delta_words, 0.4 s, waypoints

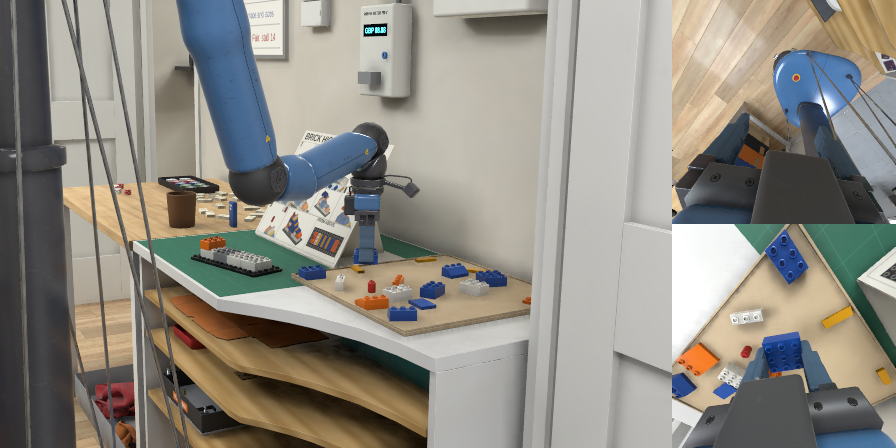R 66 382 1638, 0 100 0, 5 0 100, 46. L -573 352 1535, -2 100 -8, 90 -1 -43, 94. Base. Camera 451, 0 19 98, 100 -1 0

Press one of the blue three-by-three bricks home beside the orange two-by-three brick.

R left 7 up 2 away 4 cw 1 close 10 B500500500
